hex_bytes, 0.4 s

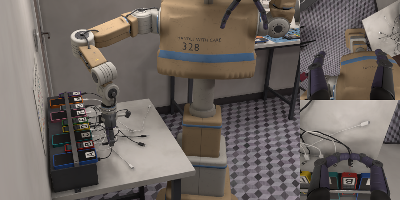R -172 773 1178, -3 100 -1, 28 0 -96, 0, tips 0 -9 130, 0 6 131. L 327 311 1219, 0 100 0, -99 0 15, 126, tips 0 75 146, 0 -74 147. Base. Camera 870, -1 44 90, 100 2 0

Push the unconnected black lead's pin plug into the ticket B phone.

7AE8117F780F7E7814FFF800800800800800800800800800800800800000800800800800800800800800800
